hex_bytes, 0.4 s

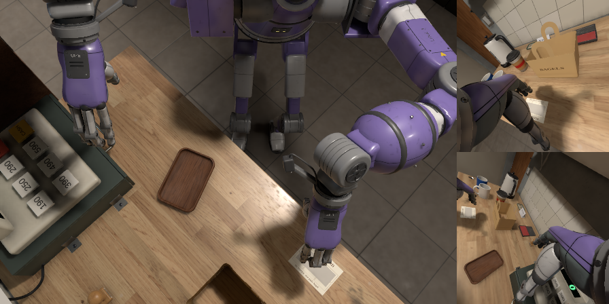R -207 580 281, 0 100 0, -1 0 -100, 96, tips 15 -12 123, 21 106 124, 4 106 125, -13 107 122. L 159 774 98, -1 100 8, 6 -8 100, 96, tips 15 12 123, 21 -106 124, 4 -106 125, -13 -107 122. Camera 1804, 0 94 33, 100 0 0

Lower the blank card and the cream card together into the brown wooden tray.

8008008008008008000008008008008008008008008008008008008008C06B3B4976C827864000800800800800800800800800800800800800
